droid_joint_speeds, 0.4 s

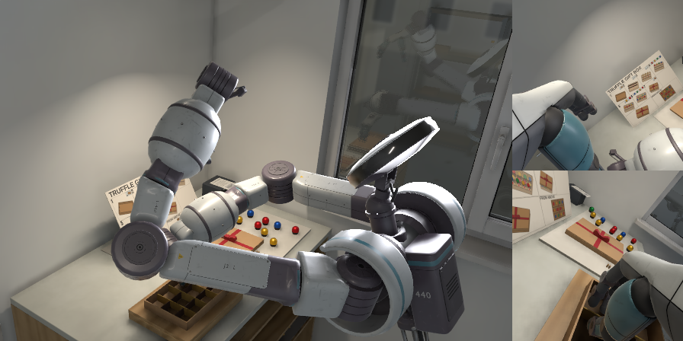R joints 111 -3 -105 78 -103 115 -18, 685 132 928, 3 -8 -100, 14 -99 8, 14, tips 21 41 153, 34 76 154, 9 76 154. L joints 122 45 -49 111 78 -115 56, 620 192 1435, 0 0 -100, -100 0 0, 119, tips 21 14 152, 30 -130 154, 6 -130 154. Torso joints 477. Base. Camera -295 1077 1971, 55 -72 -42, -77 -63 7

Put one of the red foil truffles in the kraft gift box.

[0.27, 0.08, -0.10, 0.19, 0.27, -0.06, 0.05, 0.88, 0.000, 0.000, 0.000, 0.000, 0.000, 0.000, 0.000, 0.000, 0.000, 0.01, 0.00, 0.00, 0.00, 0.00, -0.01, 0.00, 0.00, 0.000, 0.000, 0.000, 0.000, 0.000, 0.000, 0.000, 0.000, 0.000, -0.003, 0.000, 0.000, 0.000]
